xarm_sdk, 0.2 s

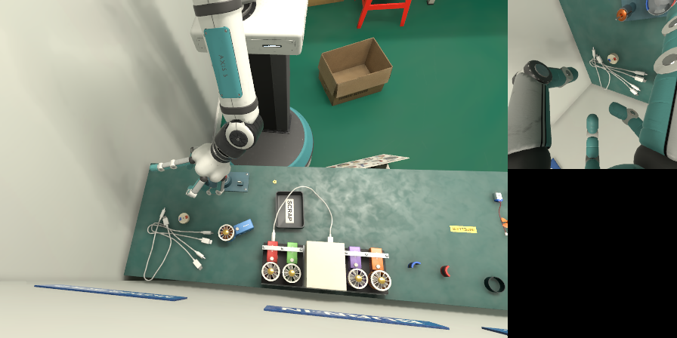R 564 -36 1008, 28 -64 -72, 88 47 -7, 56, tips 0 -44 146, 112 -37 130, 19 26 134, -19 26 134, -109 -35 133. Base. Camera 775 255 1681, -36 -18 -92, -16 98 -13
arm.set_servo_cartesian([564.0, -35.7, 1007.7, -174.6, 43.9, 121.9])
arm.set_gripper_position(304)
arm.move_thumb(0.0, -44.2, 145.7)
arm.move_index(112.2, -36.6, 129.5)
arm.move_middle(18.9, 26.1, 134.2)
arm.move_ring(-18.8, 26.3, 134.2)
arm.move_little(-109.1, -35.4, 132.6)
base.move(0.0, 0.0, 0.0)

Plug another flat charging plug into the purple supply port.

arm.set_servo_cartesian([568.3, -56.6, 1003.4, -180.7, 40.9, 107.2])
arm.set_gripper_position(209)
arm.move_thumb(0.0, -33.2, 133.8)
arm.move_index(111.8, -36.8, 129.6)
arm.move_middle(13.9, 19.1, 132.2)
arm.move_ring(-13.8, 18.3, 132.2)
arm.move_little(-113.3, -36.2, 129.5)
base.move(0.1, 0.0, 0.0)
